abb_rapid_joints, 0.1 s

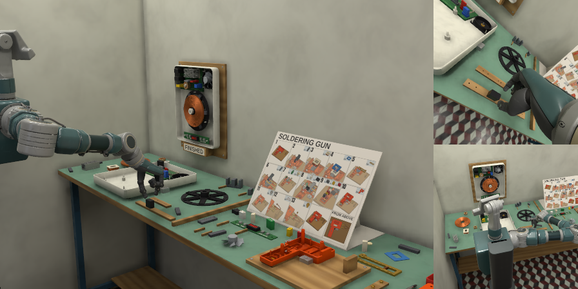R joints 75 106 -90 125 -113 42 -150, 393 -399 64, 1 0 -100, 100 0 1, 15, tips 15 26 125, 15 68 126, 7 44 74, -10 41 66, -21 39 59. Torso joints 618. Base. Camera -442 -1816 605, 61 76 -22, 78 -63 -1
MoveAbsJ [75.3,106.0,-89.9,125.5,-113.5,42.0,-150.1], vmax, fine, tool0;
g_MoveTo 15.0;
Set_thumb [15.2,25.9,124.5];
Set_index [15.4,67.8,125.5];
Set_middle [6.6,44.0,73.8];
Set_ring [-9.7,40.7,66.2];
Set_little [-21.4,38.7,59.4];
Set_torso [618.0];
Set_base [0.0,0.0,0.0];

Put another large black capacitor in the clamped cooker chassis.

MoveAbsJ [74.4,104.5,-91.6,125.6,-117.4,40.7,-146.6], vmax, fine, tool0;
g_MoveTo 14.9;
Set_thumb [15.5,25.8,124.7];
Set_index [15.3,67.7,125.5];
Set_middle [6.5,44.0,73.9];
Set_ring [-9.7,40.7,66.3];
Set_little [-21.2,38.6,59.4];
Set_base [0.0,0.1,0.0];
